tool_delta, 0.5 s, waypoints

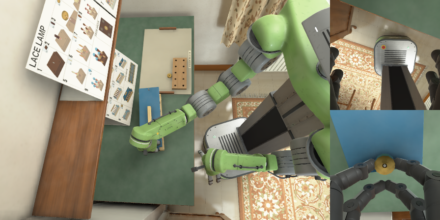R -161 1060 178, 0 100 0, 100 0 -6, 21, tips 18 -18 146, 18 19 146, -18 5 146, -18 -5 145. L 121 1035 84, -1 100 0, -27 0 96, 126, tips 18 74 147, 18 -74 147, -18 -74 147, -18 74 147. Base. Camera 1213, -8 94 33, 100 8 0

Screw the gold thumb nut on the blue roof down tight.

R508485500500500612485t500516493i500478490m500479488r500521489 L499500500 B500500500
